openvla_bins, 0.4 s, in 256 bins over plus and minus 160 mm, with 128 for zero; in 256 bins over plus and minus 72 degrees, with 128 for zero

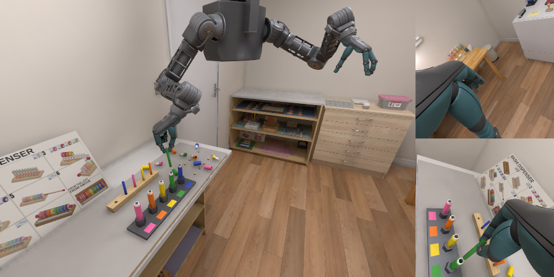R -156 41 711, 2 91 42, -92 18 -35, 0, tips 15 36 124, 16 56 126, 7 44 66, -10 41 59. L 604 -283 786, 1 90 43, -56 -35 75, 96, tips 15 12 123, 21 -106 124, 4 -106 125, -13 -107 122. Base. Camera 570, -1 -90 -43

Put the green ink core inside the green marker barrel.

133 139 137 123 126 133 0 128 128 128 128 128 128 128 128 128 128 128 128 128 128 128 128 128 128 255 128 128 128 128 128 128 128 128 128 128 128 128 128 128 128
